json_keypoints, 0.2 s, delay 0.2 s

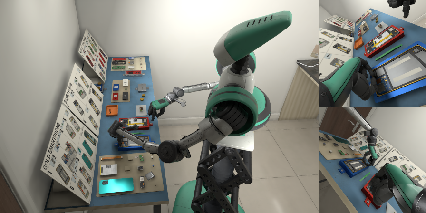R 418 -103 924, 31 31 -90, 65 62 44, 0, tips 21 44 80, 18 48 125, 6 44 74, -10 40 66, -22 39 59. L 560 68 869, 0 0 -100, -44 90 0, 1, tips 17 -34 107, 19 -56 108, 7 -44 70, -10 -41 62, -21 -40 56. Base. Camera 88 1031 1941, 19 -76 -62, -97 -26 2
{"right": {"points": [380.3, -140.1, 1031.9, 411.2, -109.5, 919.6, 424.1, -97.0, 928.4], "thumb": [20.9, 44.0, 80.2], "index": [17.5, 47.9, 124.6], "middle": [5.7, 43.7, 74.2], "ring": [-10.1, 39.9, 66.5], "little": [-22.2, 39.0, 59.4]}, "left": {"points": [560.5, 69.0, 988.7, 555.4, 77.9, 868.7, 564.7, 58.8, 868.8], "thumb": [17.3, -33.6, 106.8], "index": [18.8, -56.1, 108.2], "middle": [6.5, -43.7, 69.5], "ring": [-9.7, -41.2, 61.8], "little": [-21.3, -40.3, 55.7]}, "base": [0.0, 0.0, 0.000]}

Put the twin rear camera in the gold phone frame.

{"right": {"points": [380.2, -140.0, 1031.9, 411.1, -109.4, 919.7, 424.1, -97.0, 928.4], "thumb": [20.9, 43.9, 79.9], "index": [17.5, 47.8, 124.6], "middle": [5.7, 43.7, 74.1], "ring": [-10.1, 39.9, 66.6], "little": [-22.1, 39.0, 59.3]}, "left": {"points": [558.2, 70.8, 992.4, 552.1, 81.7, 872.4, 563.4, 58.7, 872.4], "thumb": [17.4, -31.4, 106.8], "index": [17.9, -61.4, 108.1], "middle": [6.6, -43.6, 73.2], "ring": [-9.7, -40.6, 65.2], "little": [-21.4, -40.2, 58.2]}, "base": [0.0, -0.1, 0.000]}
